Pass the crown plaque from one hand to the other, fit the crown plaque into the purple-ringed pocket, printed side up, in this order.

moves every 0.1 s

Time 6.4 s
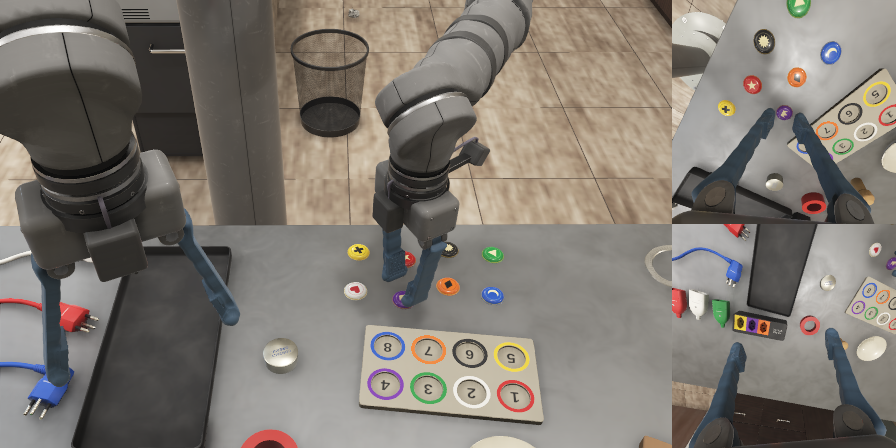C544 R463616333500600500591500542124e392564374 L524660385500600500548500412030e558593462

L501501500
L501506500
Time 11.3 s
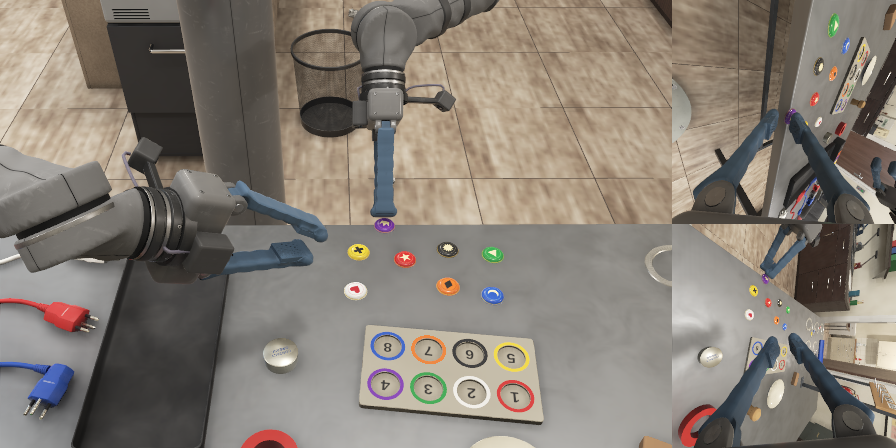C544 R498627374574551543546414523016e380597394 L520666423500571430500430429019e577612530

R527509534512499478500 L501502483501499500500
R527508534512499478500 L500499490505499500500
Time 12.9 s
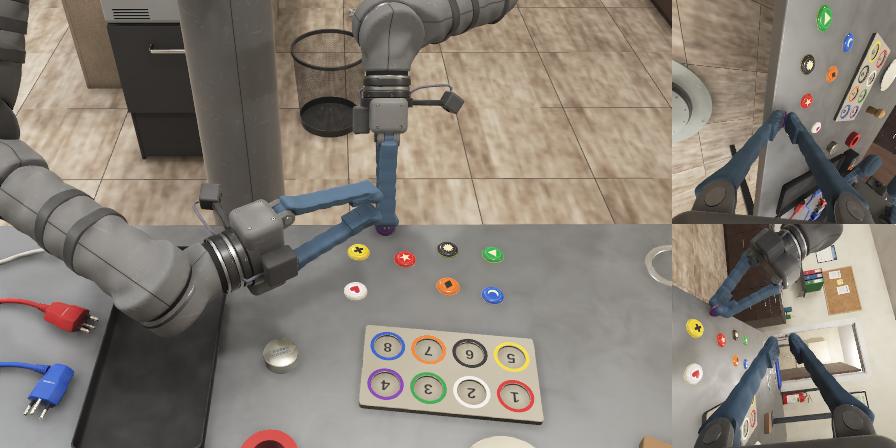C544 R514632395586500551500400500016e394620414 L520662416500584446500446416004e576612513

hold
L500501500500500500497
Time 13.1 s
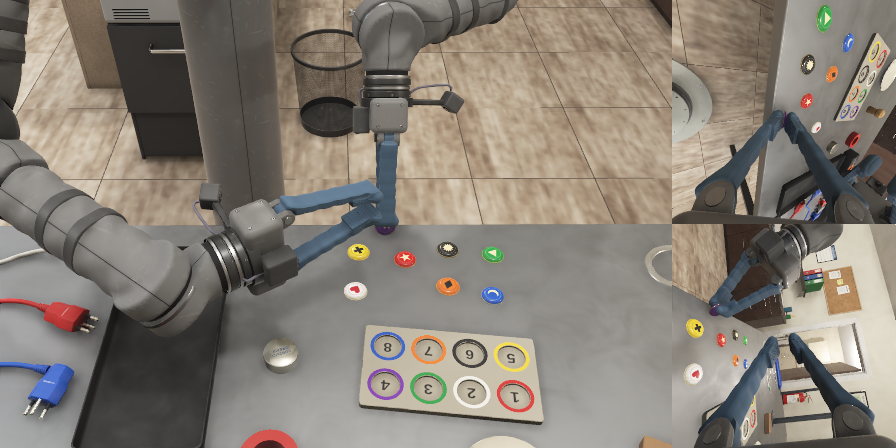C544 R514632395586500551500400500016e394620414 L520662416500584446500446416004e576612513

hold
hold
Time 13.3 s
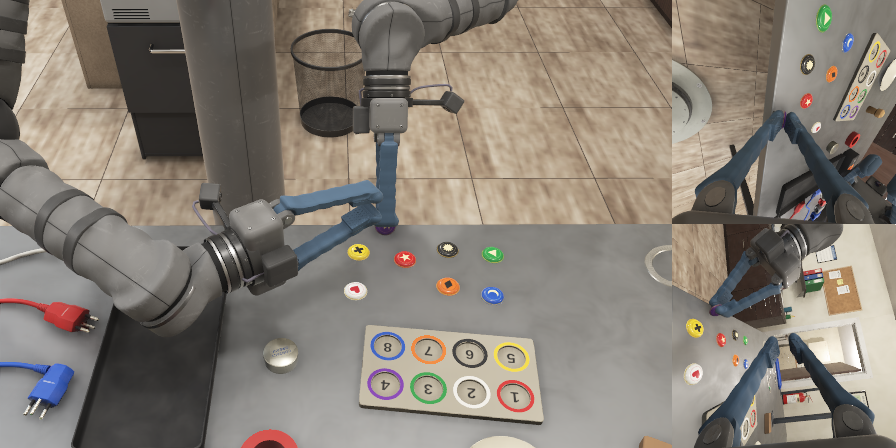C544 R514632395586500551500400500016e394620414 L520662416500584446500446416003e576612513

hold
L500490499500501501500
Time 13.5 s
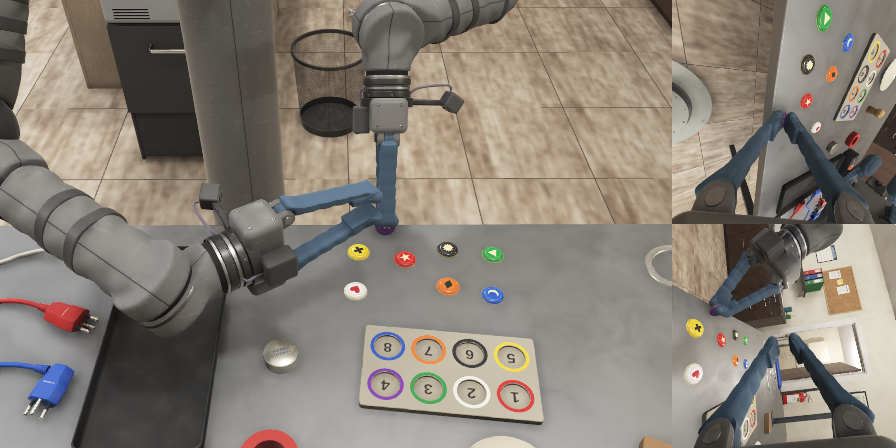C544 R514632395586500551500400500016e394620414 L520662416500584446500446416003e576612513

L500480498498503502500
L501477494493508504500
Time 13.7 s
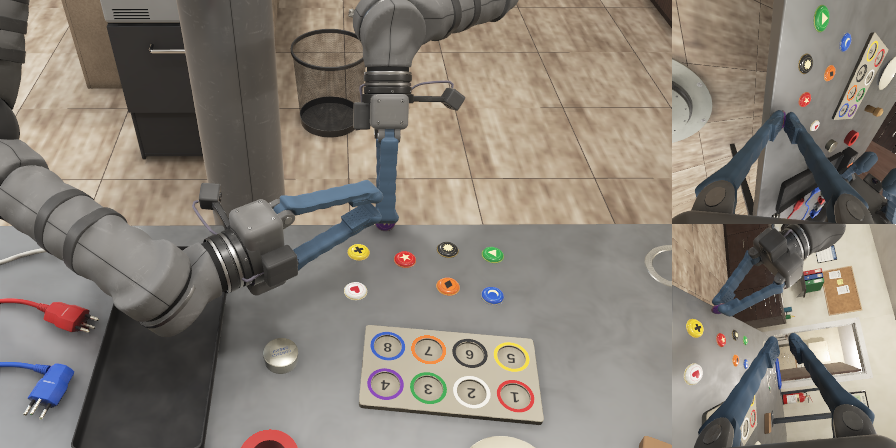C544 R514632395586500551500400500016e394620414 L520660416499584446500446416002e577611513

L500477491488512506500
L501481489485515508500
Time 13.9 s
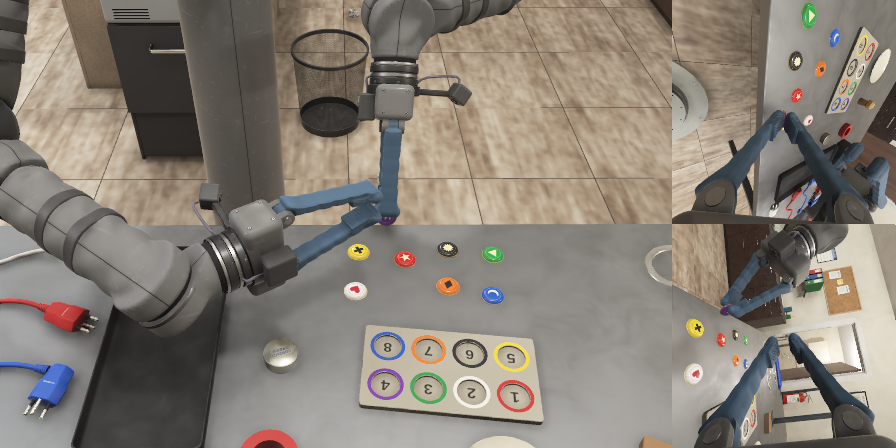C544 R514632395586500551500400500016e394620414 L520656415494581442497441419003e580609515

L500482488484517509500
L500483488483518510500
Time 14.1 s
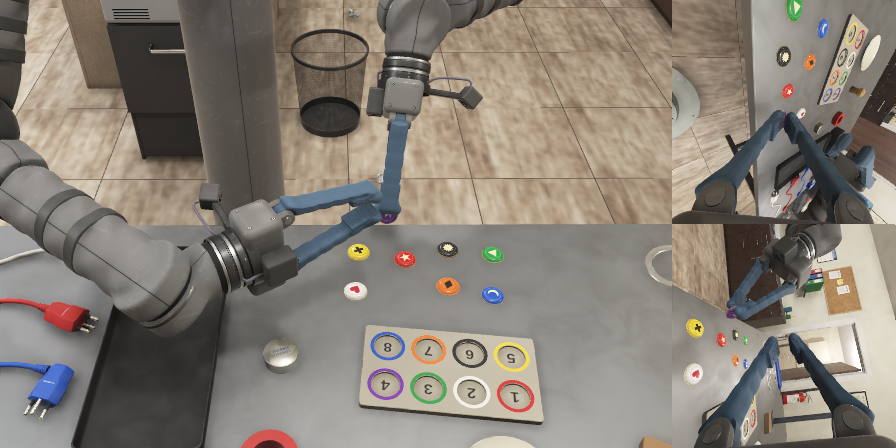C544 R514632395586500551500400500016e394620414 L520654413485575436493435425003e583605519

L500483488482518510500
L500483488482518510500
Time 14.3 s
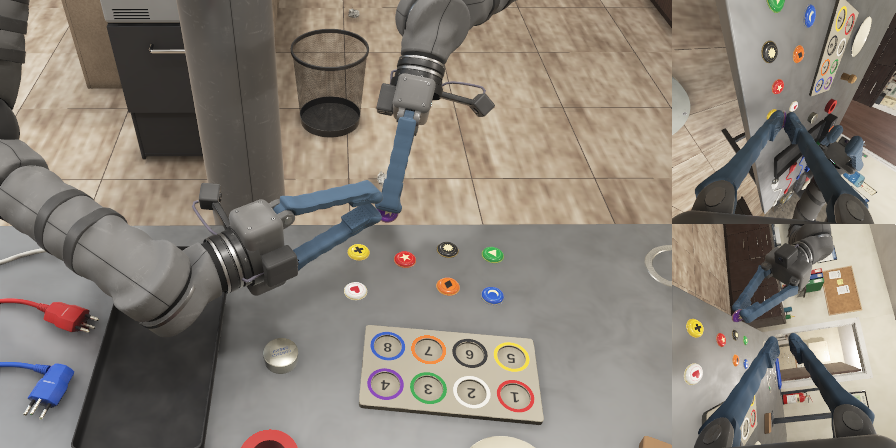C544 R514632395586500551500400500016e394620414 L520652411477570433490429430003e587602522

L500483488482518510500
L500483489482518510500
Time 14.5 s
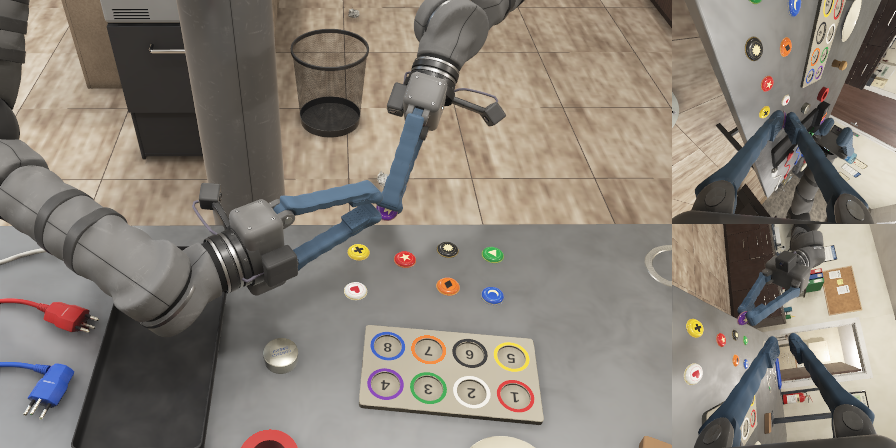C544 R514632395586500551500400500016e394620414 L520649410467562429487422438003e590598524

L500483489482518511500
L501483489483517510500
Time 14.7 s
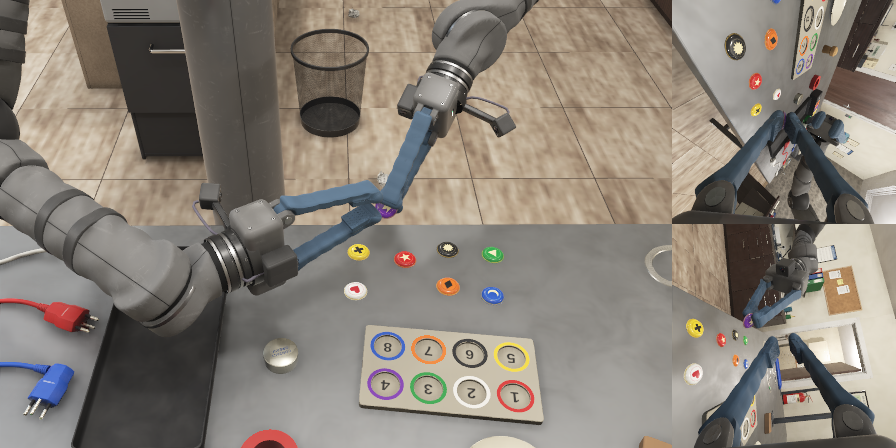C544 R514632395586500551500400500016e394620414 L519646407453550427486415450003e593593523

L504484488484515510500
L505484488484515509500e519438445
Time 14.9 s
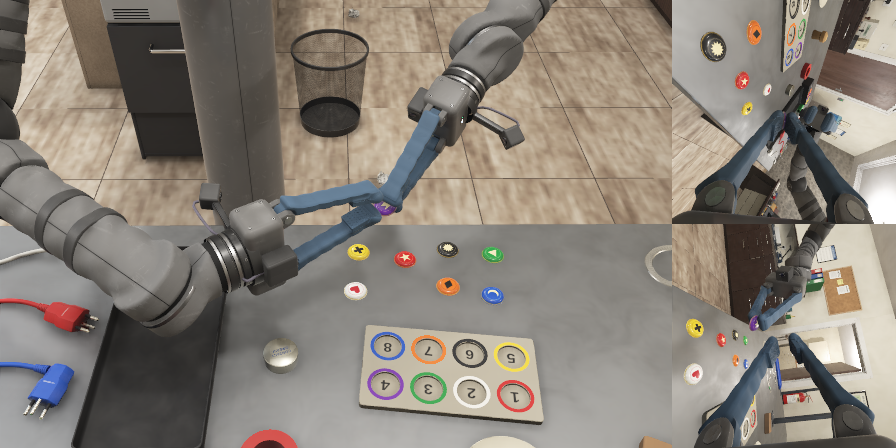C544 R514632395586500551500400500016e394620414 L519643406444541428487410459003e598584517

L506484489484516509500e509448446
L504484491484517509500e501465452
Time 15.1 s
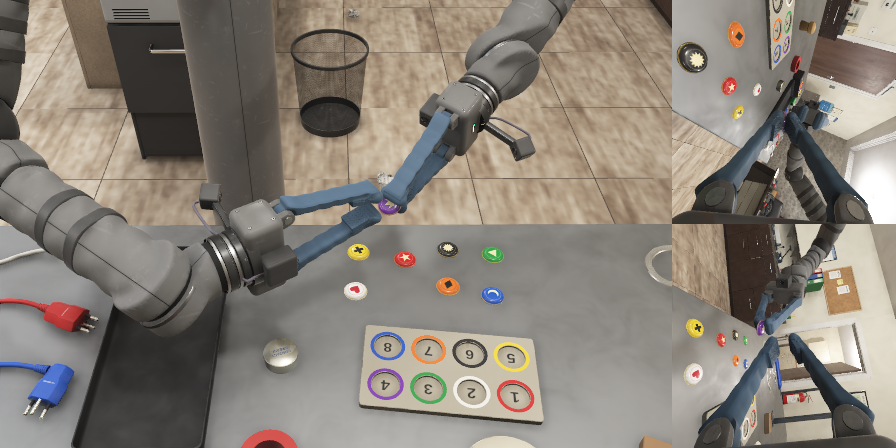C544 R514632395586500551500400500016e394620414 L520641403437531429488406469003e600575508

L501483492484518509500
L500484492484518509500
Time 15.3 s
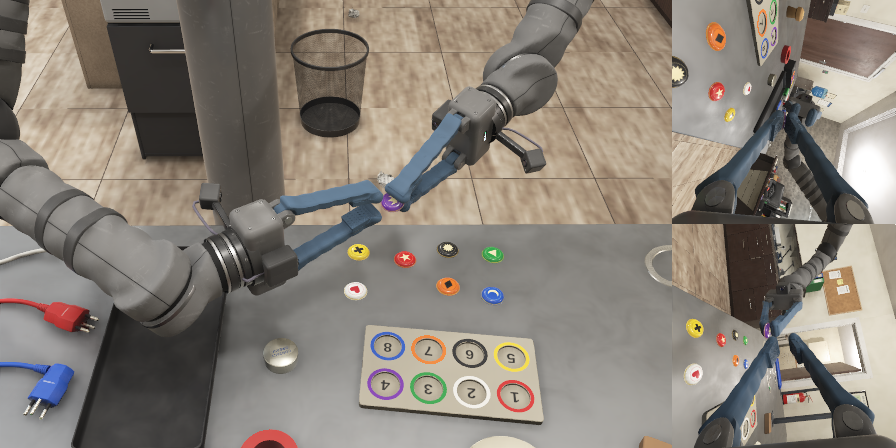C544 R514632395586500551500400500016e394620414 L521638402429522433490403478003e599570501

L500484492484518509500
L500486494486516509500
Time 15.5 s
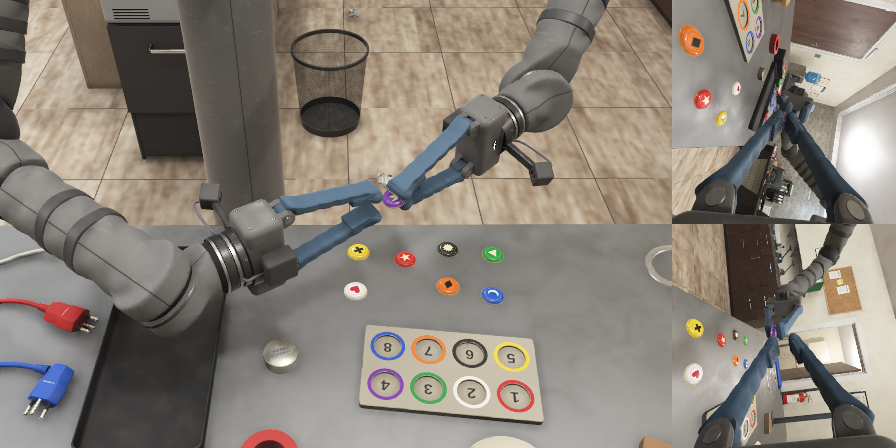C544 R514632395586500551500400500016e394620414 L521636401422513439493401488003e598570496

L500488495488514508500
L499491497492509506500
